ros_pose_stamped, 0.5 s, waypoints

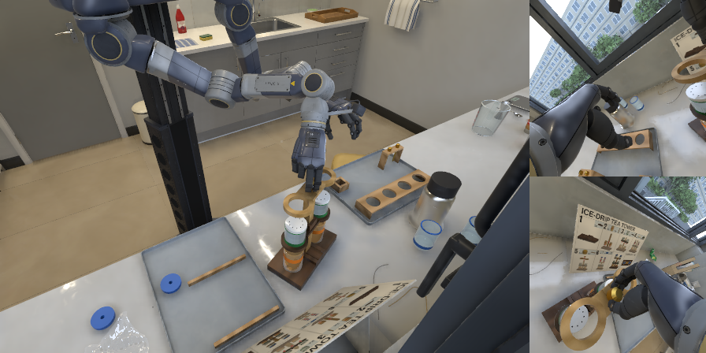R 592 -43 308, -3 0 -100, 51 -86 -2, 21, tips 15 27 124, 24 63 125, 7 64 125, -10 43 56, -22 42 51. L 541 202 311, 43 -1 -90, -90 2 -43, 72, tips 15 -3 125, 24 -90 125, 6 -90 125, -10 -40 66, -22 -39 59. Base. Camera 872 -546 800, -51 58 -64, 76 65 -1
right_pose: {position: {x: 0.5921, y: -0.0433, z: 0.3076}, orientation: {x: -0.964, y: -0.264, z: 0.013, w: 0.005}}
right_gripper: {position: 0.0211}
right_thumb: {thumb_x: 0.0151, thumb_y: 0.0274, thumb_z: 0.1242}
right_index: {index_x: 0.0240, index_y: 0.0630, index_z: 0.1254}
right_middle: {middle_x: 0.0065, middle_y: 0.0640, middle_z: 0.1250}
right_ring: {ring_x: -0.0100, ring_y: 0.0429, ring_z: 0.0558}
right_little: {little_x: -0.0220, little_y: 0.0420, little_z: 0.0508}
left_pose: {position: {x: 0.5415, y: 0.2016, z: 0.3115}, orientation: {x: -0.684, y: 0.696, z: -0.156, w: 0.152}}
left_gripper: {position: 0.0725}
left_thumb: {thumb_x: 0.0145, thumb_y: -0.0029, thumb_z: 0.1245}
left_index: {index_x: 0.0238, index_y: -0.0904, index_z: 0.1254}
left_middle: {middle_x: 0.0063, middle_y: -0.0903, middle_z: 0.1252}
left_ring: {ring_x: -0.0103, ring_y: -0.0398, ring_z: 0.0659}
left_little: {little_x: -0.0218, little_y: -0.0389, little_z: 0.0594}
base: {forward: 0.0000, left: 0.0000, turn_left: 0.000}

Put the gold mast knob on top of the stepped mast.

right_pose: {position: {x: 0.5923, y: -0.0438, z: 0.3062}, orientation: {x: -1.000, y: -0.027, z: 0.013, w: 0.005}}
right_gripper: {position: 0.0062}
right_thumb: {thumb_x: 0.0186, thumb_y: 0.0503, thumb_z: 0.1173}
right_index: {index_x: 0.0213, index_y: 0.0499, index_z: 0.1213}
right_middle: {middle_x: 0.0063, middle_y: 0.0518, middle_z: 0.1200}
right_ring: {ring_x: -0.0101, ring_y: 0.0431, ring_z: 0.0556}
right_little: {little_x: -0.0216, little_y: 0.0421, little_z: 0.0508}
left_pose: {position: {x: 0.5421, y: 0.2004, z: 0.3115}, orientation: {x: -0.684, y: 0.697, z: -0.156, w: 0.152}}
left_gripper: {position: 0.0731}
left_thumb: {thumb_x: 0.0146, thumb_y: -0.0021, thumb_z: 0.1245}
left_index: {index_x: 0.0238, index_y: -0.0905, index_z: 0.1254}
left_middle: {middle_x: 0.0063, middle_y: -0.0905, middle_z: 0.1252}
left_ring: {ring_x: -0.0103, ring_y: -0.0397, ring_z: 0.0658}
left_little: {little_x: -0.0215, little_y: -0.0388, little_z: 0.0594}
base: {forward: -0.0002, left: -0.0006, turn_left: 0.000}
